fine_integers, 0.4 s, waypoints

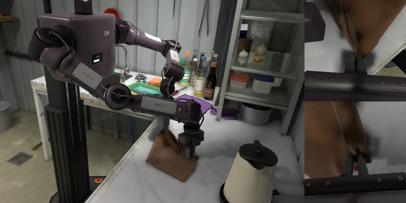R 559 58 20, 8 -1 -100, 53 85 3, 10. L 404 134 82, 6 -3 -100, -79 -62 -3, 3. Camera 753 -802 676, -38 83 -42, 90 44 5
55909,5831,2017,8519,29462,196,986,40371,13399,8247,28213,-13718,1063,274

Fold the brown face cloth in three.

56086,6057,2055,8507,29451,220,915,40375,13388,8250,28213,-13733,1064,11
